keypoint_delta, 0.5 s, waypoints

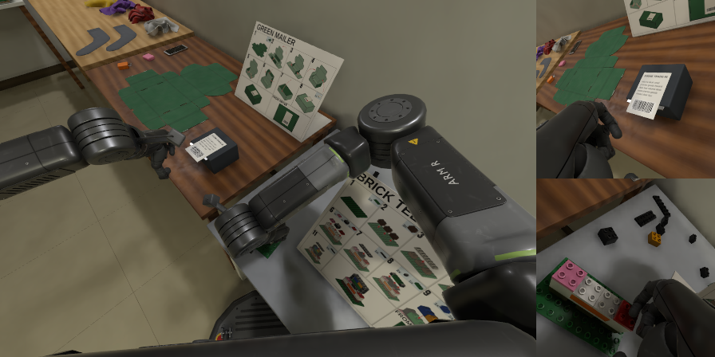R -12 559 206, -11 99 -13, 63 17 76, 28, tips 16 17 107, 16 78 110, 6 43 74, -10 40 66, -21 39 60. L -249 433 356, 0 100 0, 7 0 -100, 28, tips 16 -17 106, 16 -76 107, 7 -44 74, -10 -41 66, -22 -39 59. Base. Camera 633, 0 81 58, 100 0 0

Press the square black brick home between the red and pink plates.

R501494500501500503495499496t500500499i501498498m500500500r500500499l500500499 L501499499499501501499501501t500500501i500499502m500500500r500500500l500500500 B500500500
